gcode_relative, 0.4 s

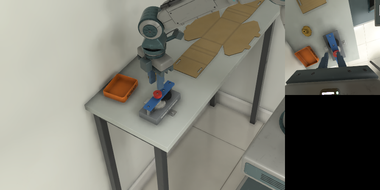R 476 220 105, 1 1 -100, -97 23 -1, 27. Camera -96 917 961, 48 -52 -71, -79 -61 -8

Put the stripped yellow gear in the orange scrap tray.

G91 G1 X27.6 Y-31.6 Z2.3 A-2.7 B-5.5 C33.1 S27.1
